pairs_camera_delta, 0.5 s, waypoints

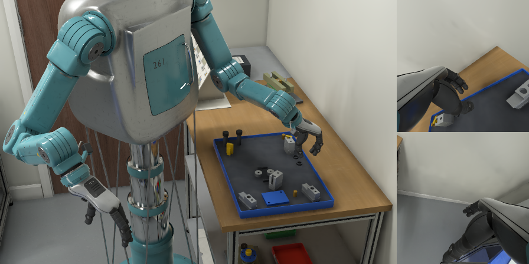R -206 221 1169, 1 85 52, 84 28 -47, 96, tips 15 -12 123, 21 106 124, 4 106 125. L 354 66 1669, 2 84 54, -92 23 -33, 31, tips 15 -24 125, 24 -70 125, 7 -70 125. Base. Camera 1888, -1 -85 -52

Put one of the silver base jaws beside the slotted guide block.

R: position x=+0 y=+0 z=+0 rotation rx=+0.0 ry=+0.0 rz=-0.1 | L: position x=+1 y=+86 z=-80 rotation rx=-0.9 ry=-0.7 rz=+0.5 grip=+1 thumb thumb_x=+0 thumb_y=+1 thumb_z=+0 index index_x=+0 index_y=+1 index_z=-1 middle middle_x=+0 middle_y=+0 middle_z=+0 | base forward=+0 left=+0 turn_left=+0.0
